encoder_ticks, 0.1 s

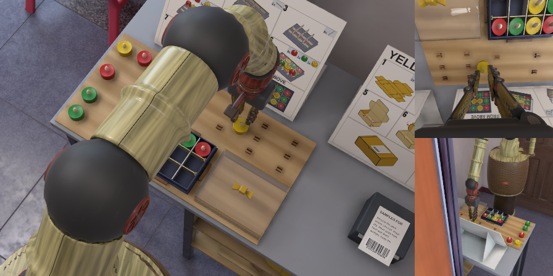R joints 21 37 46 70 0 26 -1, 585 -206 73, 0 0 -100, 35 94 0, 20. Torso joints 409. Camera 2 -177 1347, 37 3 -93, 20 -98 5
2281,2468,2576,2842,2052,2348,2041,20,409

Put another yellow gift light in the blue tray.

2282,2487,2578,2831,2052,2340,2040,20,409
